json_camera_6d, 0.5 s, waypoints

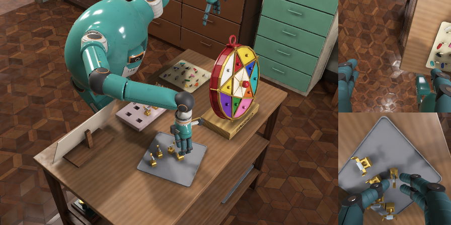R 46 135 1340, -2 73 68, 42 63 -66, 17, tips 0 -18 146, 12 17 147, -12 17 147. L 218 -501 1823, -1 73 68, -50 59 -64, 126, tips 0 75 145, 12 -74 147, -12 -74 147. Base. Camera 1090, 2 -73 -68
{"right": {"position": [0.046, 0.135, 1.340], "rotation": [0.909, -0.273, 0.315, 0.416, 0.628, -0.658], "gripper": 0.017, "thumb": [0.000, -0.018, 0.146], "index": [0.012, 0.017, 0.147], "middle": [-0.012, 0.017, 0.147]}, "left": {"position": [0.218, -0.501, 1.823], "rotation": [0.867, 0.346, -0.359, -0.499, 0.586, -0.639], "gripper": 0.126, "thumb": [0.000, 0.075, 0.145], "index": [0.012, -0.074, 0.147], "middle": [-0.012, -0.074, 0.147]}, "base": [0.000, 0.000, 0.000]}

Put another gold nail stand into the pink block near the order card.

{"right": {"position": [0.046, 0.151, 1.355], "rotation": [0.905, -0.277, 0.321, 0.424, 0.626, -0.654], "gripper": 0.000, "thumb": [0.000, -0.008, 0.146], "index": [0.012, 0.006, 0.147], "middle": [-0.012, 0.006, 0.147]}, "left": {"position": [0.218, -0.500, 1.823], "rotation": [0.867, 0.347, -0.359, -0.499, 0.586, -0.639], "gripper": 0.126, "thumb": [0.000, 0.075, 0.145], "index": [0.012, -0.074, 0.147], "middle": [-0.012, -0.074, 0.147]}, "base": [0.000, 0.000, 0.000]}
